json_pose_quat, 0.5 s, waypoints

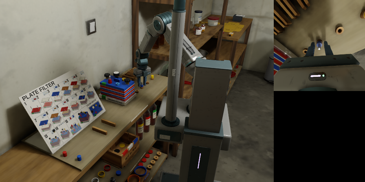R 424 400 41, 0 0 -100, 69 -72 0, 32. Base. Camera -1087 78 833, 85 20 -48, 23 -97 0
{"arm": {"position": [0.424, 0.400, 0.041], "rotation": [0.002, -0.929, -0.371, 0.001], "gripper": 0.032}, "base": [0.000, 0.000, 0.000]}

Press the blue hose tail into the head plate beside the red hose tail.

{"arm": {"position": [0.423, 0.400, 0.037], "rotation": [0.004, -0.929, -0.369, -0.005], "gripper": 0.000}, "base": [0.000, 0.000, 0.001]}
